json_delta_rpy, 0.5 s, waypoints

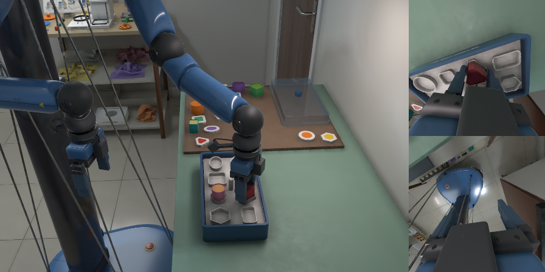R 150 -221 166, 0 0 -100, 0 -100 0, 94. L 507 -84 70, 0 0 -100, -26 -97 0, 48. Base. Camera 607 -883 793, -21 80 -56, 97 23 -3

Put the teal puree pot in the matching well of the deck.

{"right": {"position": {"x": 0.1, "y": 0.0, "z": 0.1}}, "left": {"position": {"x": -0.1, "y": 0.5, "z": 25.6}}, "base": {"forward": 0.0, "left": -0.1, "turn_left": 0.0}}
